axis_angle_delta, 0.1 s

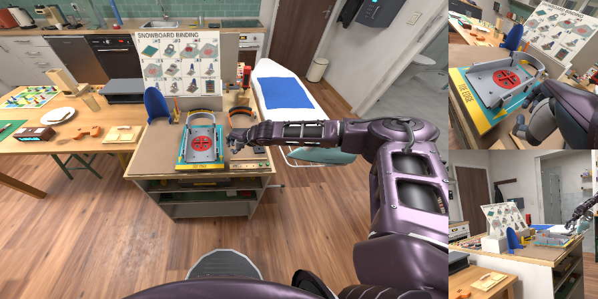R 524 -24 96, -7 30 -95, 89 44 7, 5, tips 15 27 91, 15 52 92, 5 36 62, -8 34 56, -18 33 50. Base. Head 0 50. Camera 128 -2 572, 64 0 -77, 0 -100 0

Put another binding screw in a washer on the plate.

position: -1.5 -0.9 -1.9; rotation: 0.45 0.34 -0.83 9.1; gripper: 0.5; thumb: 0.0 0.0 0.0; index: 0.0 0.0 0.0; middle: 0.0 0.0 0.0; ring: 0.0 0.0 0.0; little: 0.0 0.0 0.0
base: 0.0 0.0 0.0
